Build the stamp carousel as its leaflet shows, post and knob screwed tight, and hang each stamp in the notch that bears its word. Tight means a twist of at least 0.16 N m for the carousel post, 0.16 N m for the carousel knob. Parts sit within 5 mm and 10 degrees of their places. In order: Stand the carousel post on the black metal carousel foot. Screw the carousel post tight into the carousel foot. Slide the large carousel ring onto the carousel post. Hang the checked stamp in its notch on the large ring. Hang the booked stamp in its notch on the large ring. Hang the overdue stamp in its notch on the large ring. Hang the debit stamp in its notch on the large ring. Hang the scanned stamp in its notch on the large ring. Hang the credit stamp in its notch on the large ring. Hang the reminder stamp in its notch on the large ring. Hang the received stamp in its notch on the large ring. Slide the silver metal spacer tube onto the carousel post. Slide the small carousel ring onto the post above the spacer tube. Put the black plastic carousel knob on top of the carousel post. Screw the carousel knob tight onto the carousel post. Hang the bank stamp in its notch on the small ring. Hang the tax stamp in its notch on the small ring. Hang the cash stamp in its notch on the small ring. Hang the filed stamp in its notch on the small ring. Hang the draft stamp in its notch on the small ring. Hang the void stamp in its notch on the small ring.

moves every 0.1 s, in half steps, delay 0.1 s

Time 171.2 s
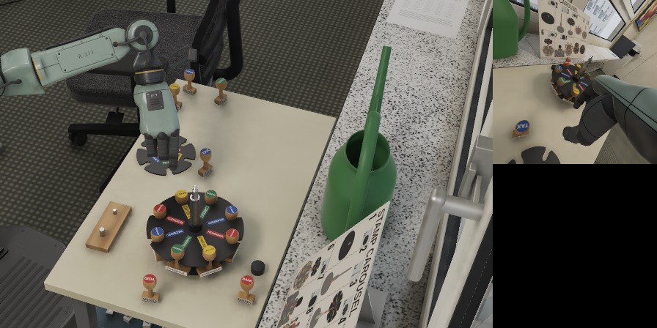C545 R473802561507600499518498402030t519522648i519590650m508552589r487548580e379753563

R485548597501496511500
R484546594501496508500
R485540580
R489532560502498504500
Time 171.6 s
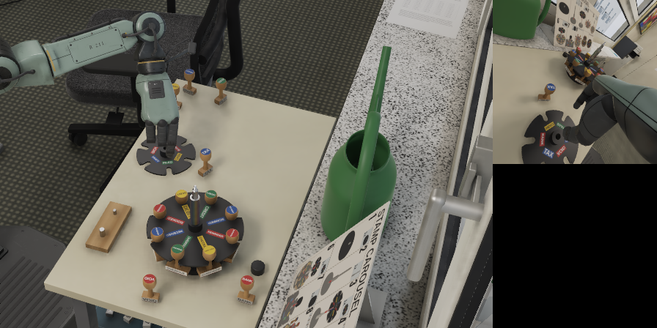C545 R470812581501600499520499402030t519522648i519590650m508552589r487548580e384752569

R494526533
R499518512
R499510502
hold
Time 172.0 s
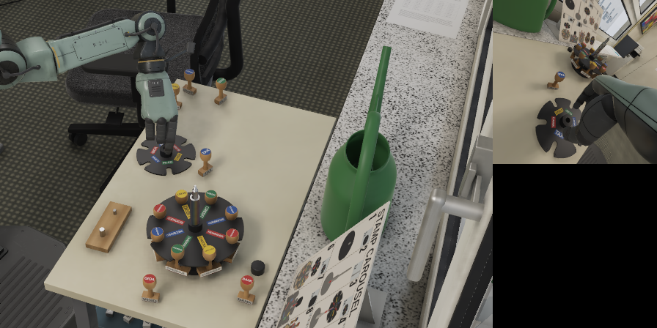C545 R469817585500600499520499402030t519522648i519590650m508552589r487548580e385751570

hold
hold
hold
R500510500t500503500i500496500
R498520499t500507500i501493500
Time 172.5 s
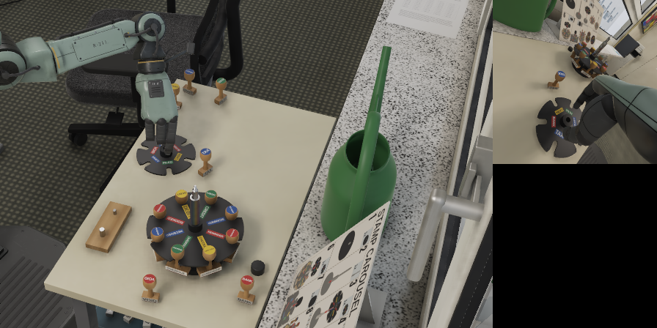C545 R469818585500600500521500402029t520523649i519589650m508552589r487548580e385751570

R498526499t500510500i501490500
R500528500t500511500i501489500
R500522500501500498500t500510500i500495500
R500514500t500503500i501495500
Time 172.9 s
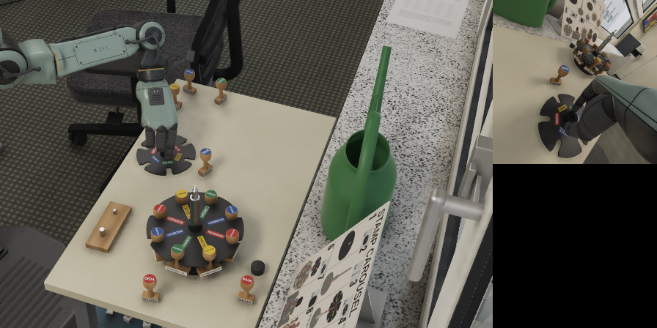C545 R469823585500600500521500402012t520534649i520578650m508552589r487548580e386751571

Rt500500499i501496499
Rt500503499i501492498m500500498r500500498
Rt500508498i501490497m500500496r500500496
R500498500t501509498
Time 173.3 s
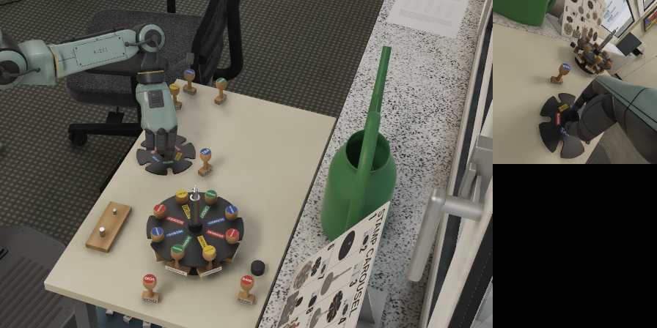C545 R469824585500600500520500402012t519533649i521576650m508553587r487548578e386751570

R500488500t501510498i501491498m500500496r500500496
R503474502m500500496r500500497
R514458511m500500496r500500497
R527444521m500500496r500501497
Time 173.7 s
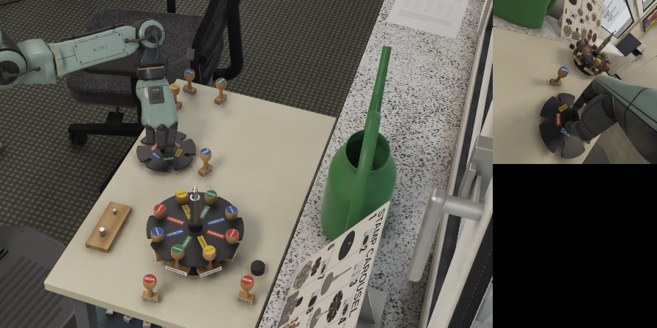C545 R470819586500600500520500402011t519534649i521576650m508553582r487548573e386751571

R539428525500502500500
R547416524m500500496r500501497
R550412517
R552412505m500501497r500501497
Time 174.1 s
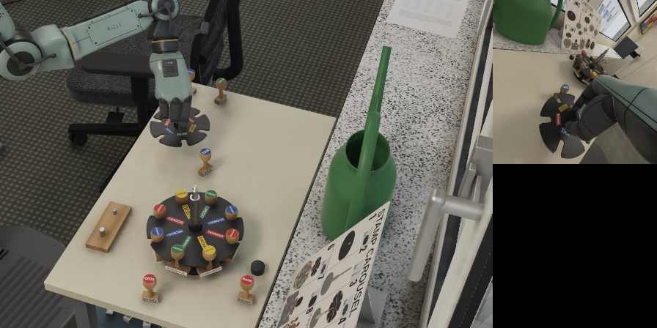C545 R480801591500600500520500402012t519534649i521576650m509553577r487550570e395748576

R555416488
R559420470500502500500
R557430453r500502499
R553442435
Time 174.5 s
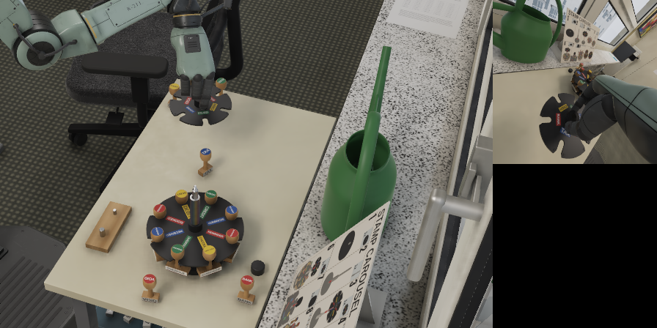C545 R492783585500600501519501402012t519534649i521576650m509554576r487551568e406743578

R549454421
R544464415
R537474407498502499500
R534482405
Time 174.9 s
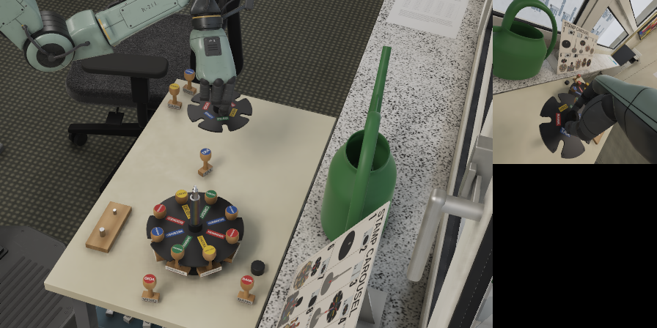C545 R502775566500600501518501402012t519534649i521576650m509554576r487552567e413741572

R529486401
R522488400
R513488399498502499500
R505490397
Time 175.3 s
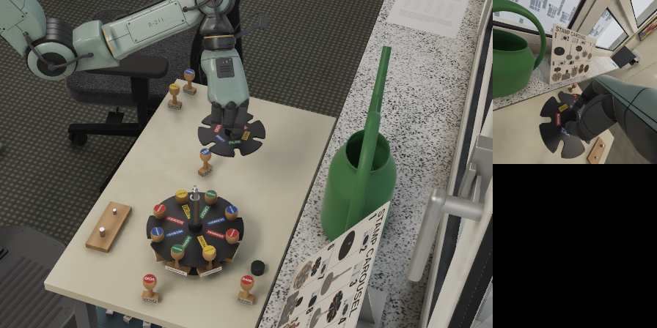C545 R507772543500600501517501402012t519534649i521576650m509554576r487552567e416740563

R491492399
R474494403
R452498412
R436500422
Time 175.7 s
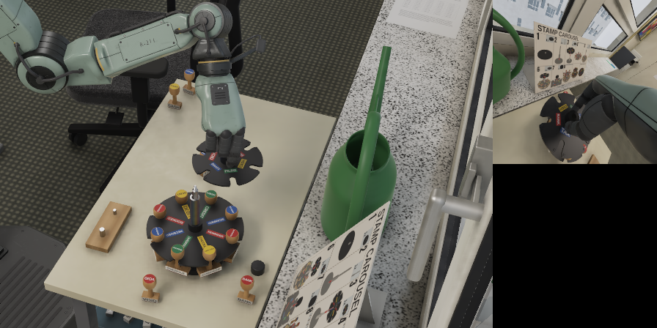C545 R502771522500600501517501402012t519534649i521576650m509554576r487552567e411743555

R435502444
R442504464
R464508484499502502500
R487512495
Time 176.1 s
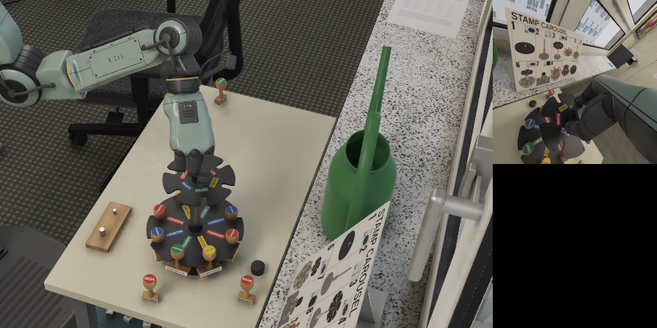C545 R490772513501600501517500401012t519534649i521576650m509554576r487552567e401747552

R498508499
hold
hold
Rt502510498
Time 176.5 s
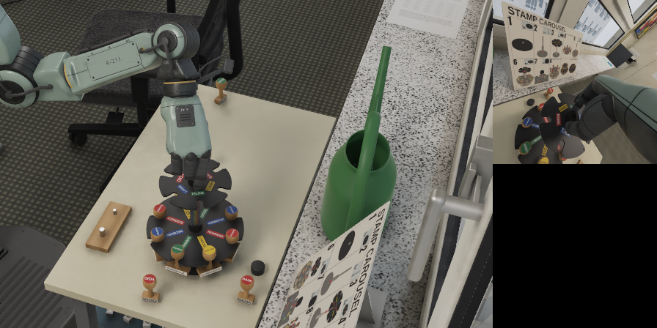C545 R489773512500600500517500401012t519534649i521576650m509554576r487552567e401747552

hold
R500500500
hold
hold
R500504500500504500500
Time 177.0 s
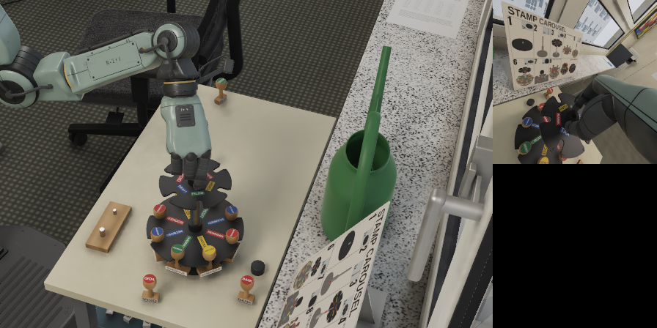C545 R489773512500600500517500401012t520534649i521576650m509554576r487552567e401747552

R500510500500508500500
R500514500500506500500
R500516500
R500518500
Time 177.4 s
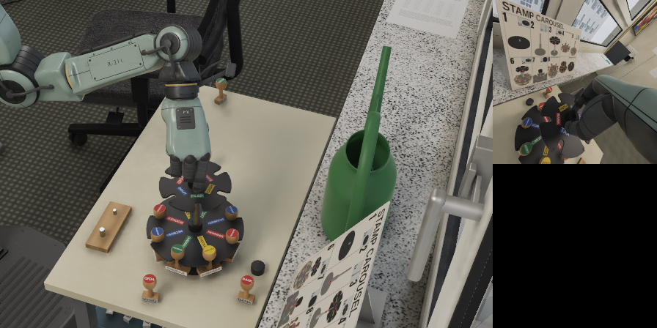C545 R490775512500600500513500401012t520534649i521576650m509554576r487552567e401747552

R498520499
R498522499
R500524500
R500520500
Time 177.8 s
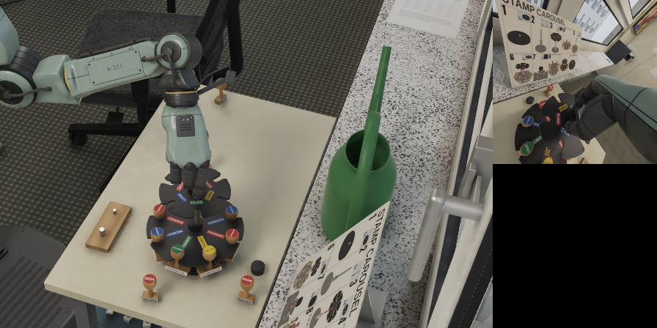C545 R489780512500600500513500401012t520534649i521576650m509554576r487552567e399748553

R500512500
R500504500
hold
hold
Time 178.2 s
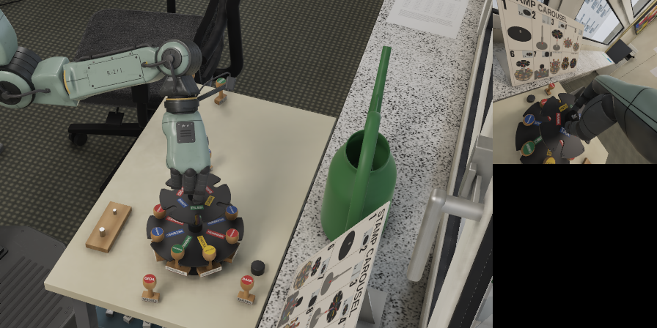C545 R489783512500600500513500401013t520533649i521577650m509554576r487552567e399748553

hold
R500500500
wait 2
Rt501505499i501495499
Rt499500500i500499500
Rt500499500i500501500
R500498500
R500486500t500499500i500501500
R502472501i500501500
R506466499498494499500t500495500i499505500m500500501r500500501
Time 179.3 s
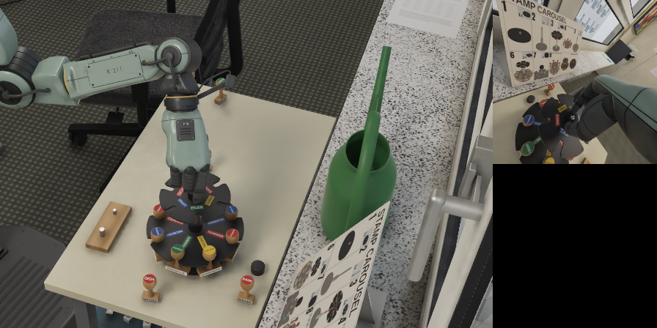C545 R490779512500600500513500401015t520532649i521578650m509554576r487552567e400748553

R508470496498486499500t500492500i499508500m500499506r500498505
R516478492501472498500t500491500i499510500m500500507r500499506
R524486489502458497500t500495500m499500507r500499506
R528490484502448494500m499500507r500499506
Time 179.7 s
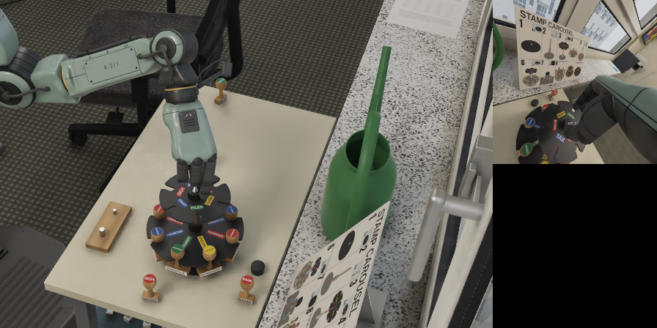C545 R493774511501600500533500406029t519523649i519589650m508553583r487551573e399748551

R530492485503444492500m500499506r500498505
R530494485503444492500m500500503r500498504
R530498485505444494500m500500502
R531504486505442494500r500500502
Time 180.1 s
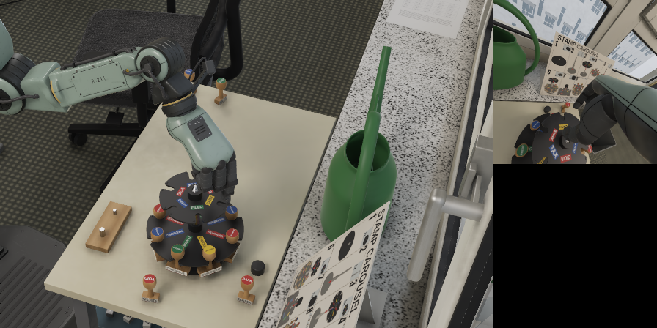C545 R500773508504600505570500429029t519523649i519590650m508553588r487548579e397748547

R532506485506442492500r500500501
R531506486508444493500
R531508486508444496500
R532508485507444498500
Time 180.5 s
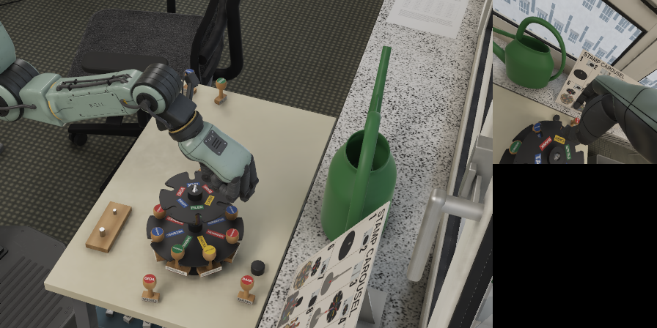C545 R507775505504599511594500466029t519523649i519590650m508552589r487548580e402746539

R532508485507444498500
R533508488508444496500
R533508488508446499500
R530508488507452501500
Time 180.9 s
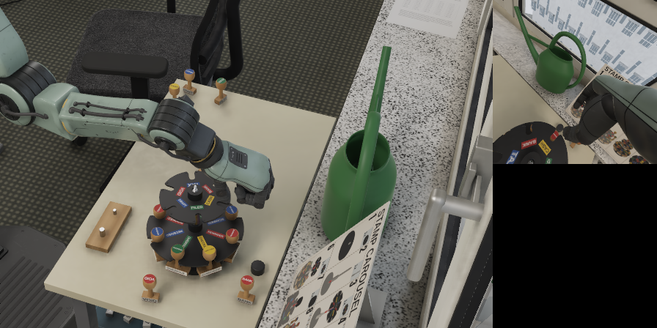C545 R514777502498599517600500508029t519523649i519590650m508552589r487548580e413737528

R529508489506458499500
R527508491506464499500
R529506489503476500500
R526508490500488500500
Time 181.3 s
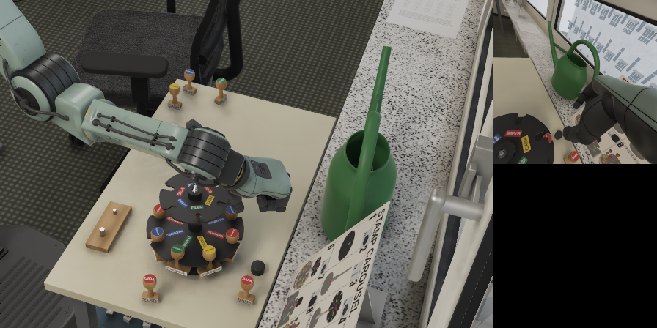C545 R521778500493598519594500535029t519523649i519590650m508552589r487548580e425725519

R517512495
R506514499
R499508502501500498500
hold
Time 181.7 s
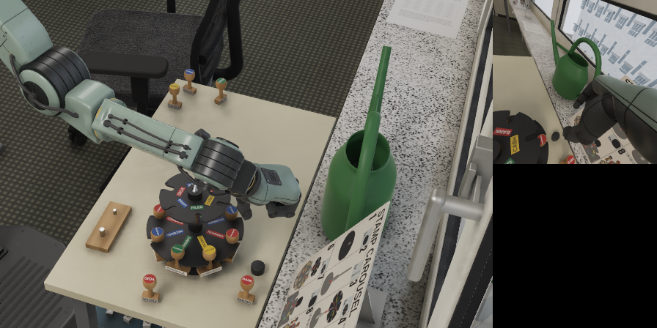C545 R523781500492598520593500537029t519523649i519590650m508552589r487548580e428721517

hold
hold
R500502500
R500508500e500508500
R500520500e500522500
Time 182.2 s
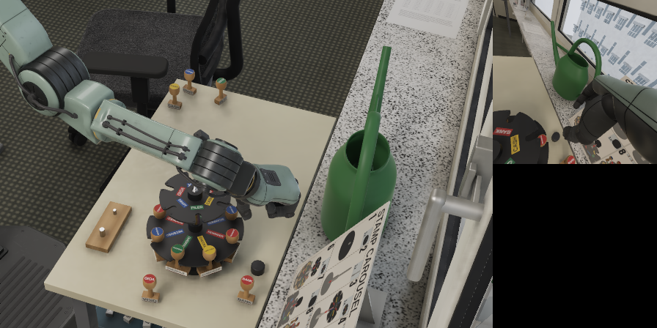C545 R523781500493598520593499537029t519523649i519590650m508552589r487548580e427722517

R500534500e500534500
R501544498e500538500
R501550498e500540500
R500546500e500542500
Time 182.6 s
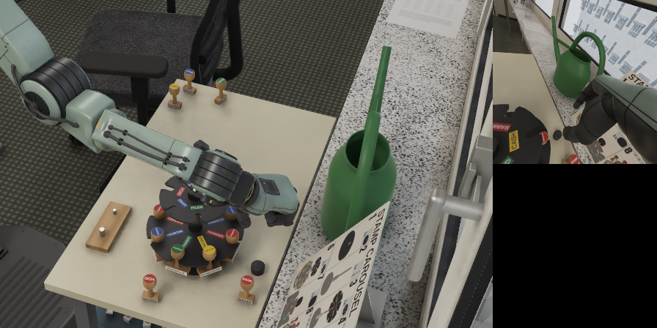C545 R523790499493598520593499537029t519523649i519590650m508552589r487548580e428730517

R500540500e499542502
R500542500e500542500
R500542500e500542500
R500540500e499542502
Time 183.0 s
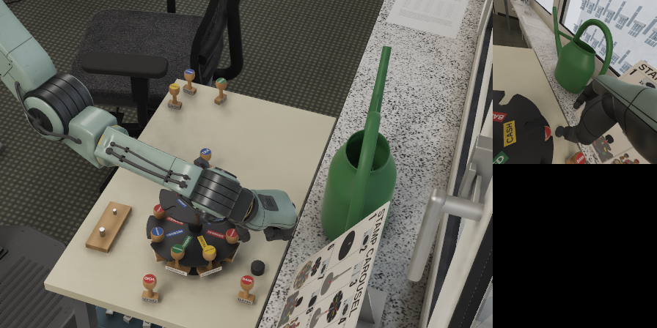C545 R523800499493598520593499537029t519523649i519590650m508552589r487548580e428740517

R500538500e499542502
R499540502e499542502
R500540500e500540500
R500540500e500540500
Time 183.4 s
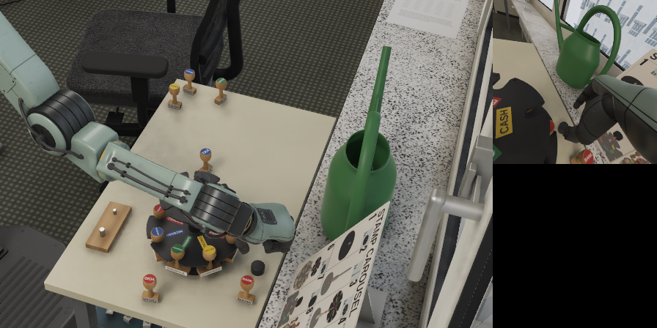C545 R523809500493598520593499537029t519523649i519590650m508552589r487548580e428749517

R500540500e500540500
R500536500e499540502
R500526500e499540502
R500512500e499526502
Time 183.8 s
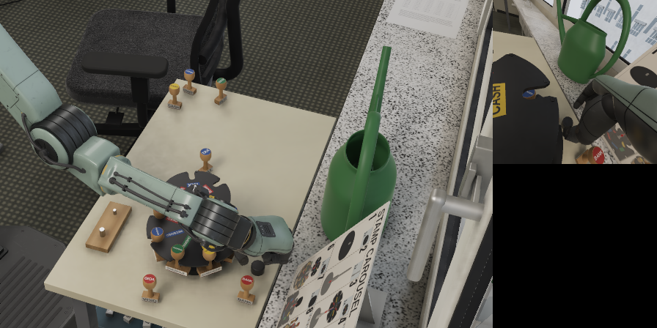C545 R523817499493598520593499537029t519523649i519590650m508552589r487548580e427758517

hold
R500500500
hold
hold
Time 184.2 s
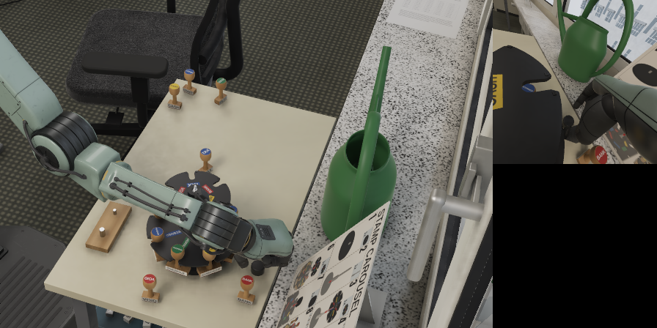C545 R523818499493598520593499537029t519523649i519590650m508552589r487548580e428759517

R500502500t500501500i500498500
R500510500t500504500i500495500
R498518499499500502500t500508500i501491500
R498526499t500510500i501489500
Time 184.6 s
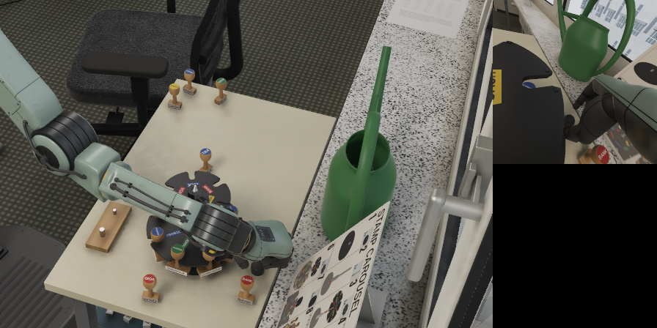C545 R523820499492598519593500537023t520527649i520585651m508552589r487548580e428759517

R500530500t500511500i501493500
R500524500t500504500i500493500
R500514500t500500499i500497499
R499508502t500503498i501493498m500500499r500500499
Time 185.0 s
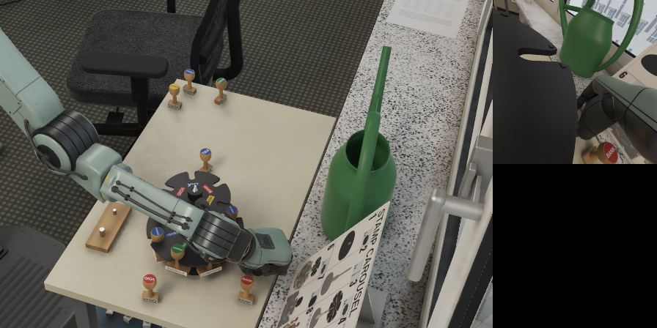C545 R523825499492598519593500537014t520533649i520578651m508552589r487548580e428758517

Rt500508498i501491497m500500496r500500496
Rt501510498i501491498
Rm500500496r500500496
R500498500t501509498m500500496r500500497
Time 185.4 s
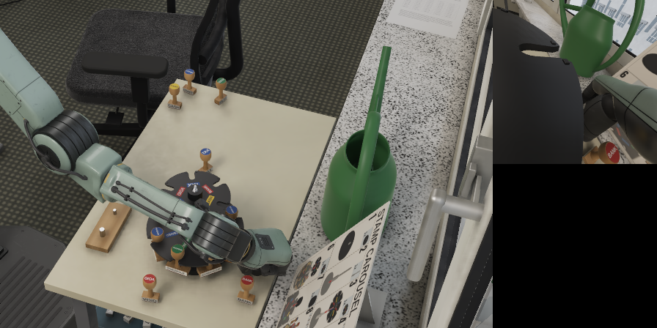C545 R523825499492598519593500537013t519533648i521577650m508553585r487548576e428758517

R500492500m500500496r500500497
R500488500m500500496r500501497
R500486500
R500490500m500500496r500501497
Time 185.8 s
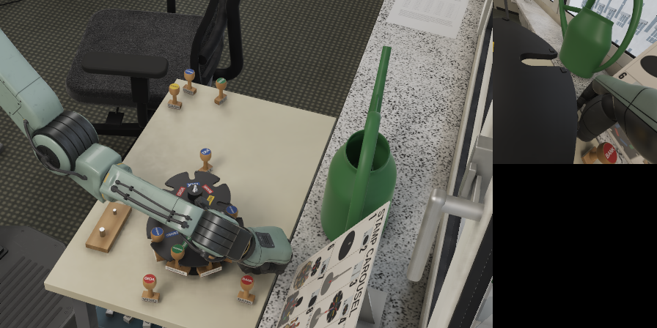C545 R523823499492598519593500537013t519533648i521577650m508553580r487549572e428759517

hold
Rm500501497r500501497
hold
hold
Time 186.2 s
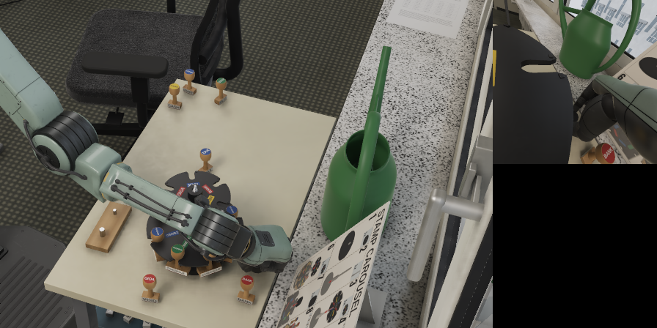C545 R523823499492598519593500537013t519533648i521577650m508554576r487550568e428759517

R500494500r500501499e500494500
R500484500e500484500
R500474500e500474500
R500466500e499466502
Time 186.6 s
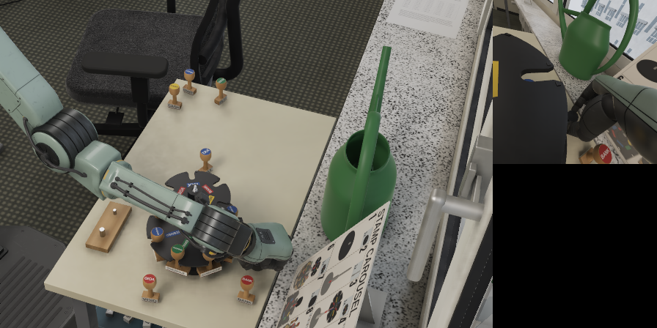C545 R523819499492598519593500537013t519533648i521577650m508554576r487551568e428755517

R500456500e499462502
R500448500e499462502
R500454500e499464502
R499464502e500464500
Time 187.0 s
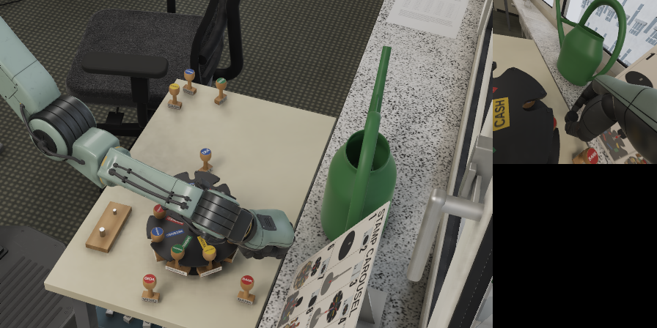C545 R523809499492598519593500537013t519533648i521577650m508554576r487551568e428747517

R499466502e500462500
R500462500e500460500
R500462500e500460500
R498462499e500460500
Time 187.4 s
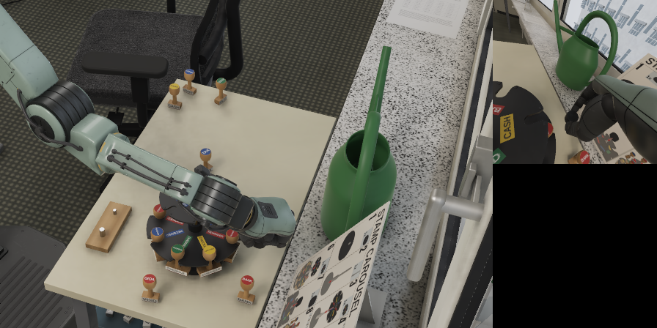C545 R523800499492598519593500537013t519533648i521577650m508554576r487551568e428738517

R500458500e500460500
R500460500e500460500
R500462500e500460500
R500464500e500460500
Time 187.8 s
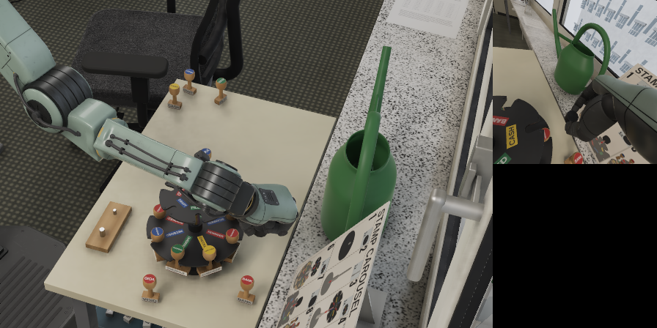C545 R523792499492598519593500537013t519533648i521577650m508554576r487551568e428729517

R500462500e500460500
R500460500e500460500
R500460500e500460500
R500460500e500462500
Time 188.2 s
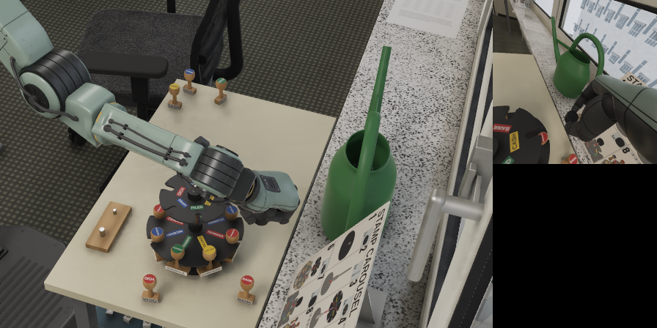C545 R523783499492598519593500537013t519533648i521577650m508554576r487551568e428720517

R500462500e500464500
R500464500e500464500
R500464500e500462500
R500466500e500462500
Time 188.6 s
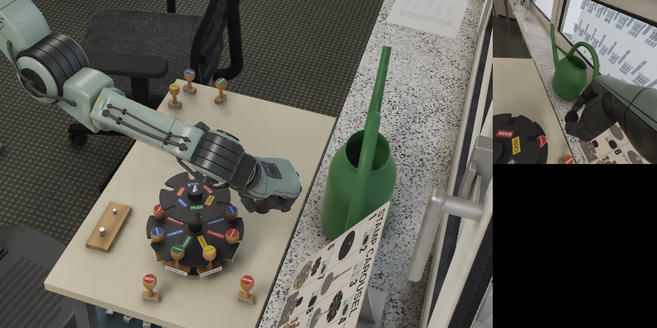C545 R523774499492598519593500537013t519533648i521577650m508554576r487551568e428712517

R500470500e500462500
R500478500e500468500
Re500482500
R500498500
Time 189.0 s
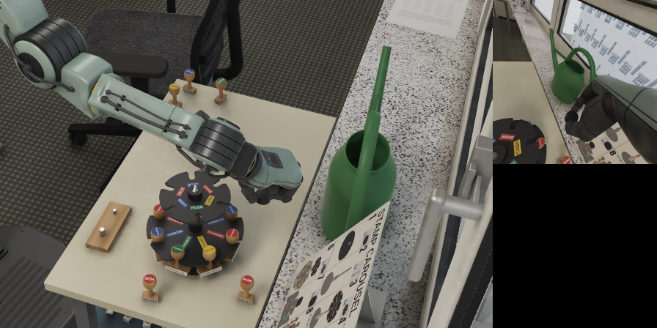C545 R523770499492598519593500537013t519533648i521577650m508554576r487551568e428706517

hold
hold
hold
R485500503500496500500
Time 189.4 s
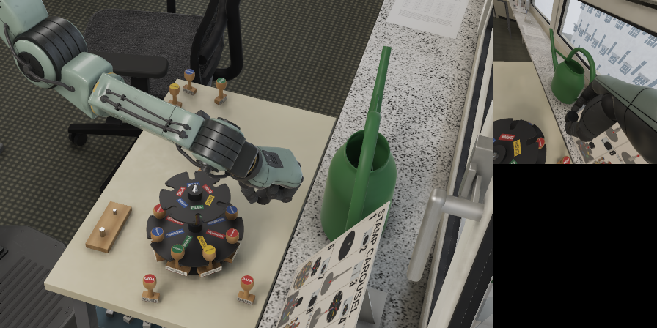C545 R523770499492598519593500537013t519533648i521577650m508554576r487551568e428706517

R468500508500492500500
R456502511500482500500
R452504513500470500500
R450506515500466500500
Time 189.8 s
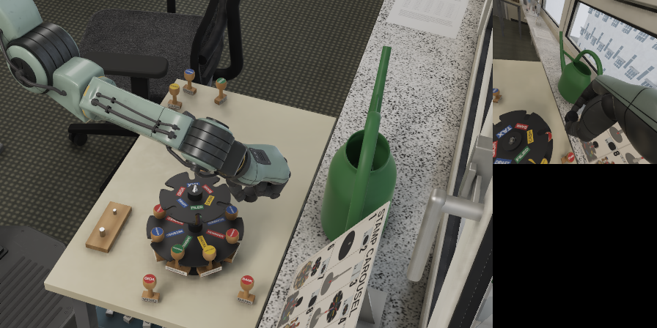C545 R514771502490598517587500550013t519533648i521577650m508554576r487551568e423711519

R453504514502468501500
R452504519502468501500
R451504523500466503500
R450506525500466503500
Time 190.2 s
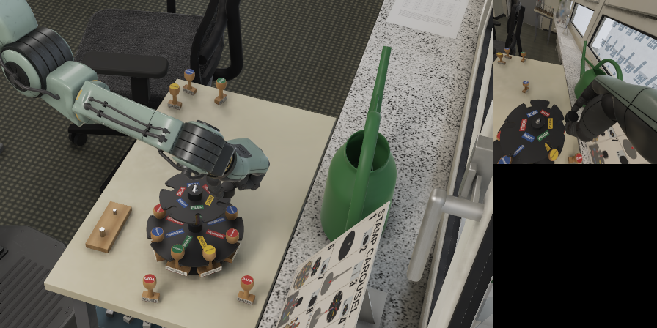C545 R503772506486598514572500570013t519533648i521577650m508554576r487551568e421713520

R451504527502466501500
R448504528502472501500
R451502523500482503500
R466508517500492503500
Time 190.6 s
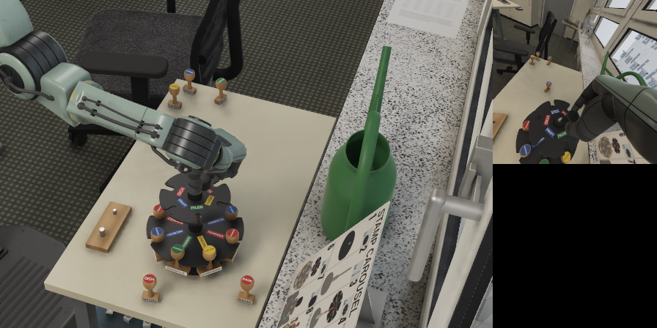C545 R492772511483598511556500583013t519533648i521577650m508554576r487551568e416718523

R484512508
hold
hold
hold
